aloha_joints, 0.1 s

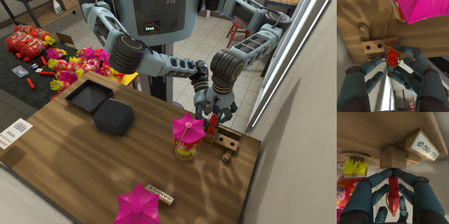R joints 85 -11 -121 92 25 -91 34, 488 95 874, 89 -3 -45, 4 100 0, 1, tips 19 -8 130, 19 10 130, -19 15 131, -19 -14 130. L joints 82 29 -82 92 -97 100 -80, 482 110 930, -4 9 -99, -79 -62 -2, 42, tips 18 29 131, 19 -29 131, -19 -29 131, -19 29 131. Torso joints 672. Base. Camera 849 -162 1465, -61 15 -78, 26 97 -1
[1.433, 0.505, -1.428, 1.598, -1.694, 1.748, -1.399, 0.38, 0.018, 0.029, 0.131, 0.019, -0.029, 0.131, -0.019, -0.029, 0.131, -0.019, 0.029, 0.131, 1.491, -0.194, -2.105, 1.598, 0.443, -1.588, 0.589, 0.01, 0.019, -0.008, 0.130, 0.019, 0.010, 0.130, -0.019, 0.015, 0.131, -0.019, -0.014, 0.130, 0.672, 0.000, 0.000, 0.000]

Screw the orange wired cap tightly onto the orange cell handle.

[1.453, 0.505, -1.453, 1.602, -1.719, 1.736, -1.761, 0.38, 0.018, 0.029, 0.131, 0.019, -0.030, 0.131, -0.019, -0.030, 0.131, -0.019, 0.029, 0.131, 1.489, -0.196, -2.110, 1.591, 0.433, -1.585, 0.596, 0.00, 0.019, 0.025, 0.106, 0.019, -0.034, 0.090, -0.019, -0.030, 0.093, -0.019, 0.029, 0.094, 0.672, 0.000, 0.000, 0.000]
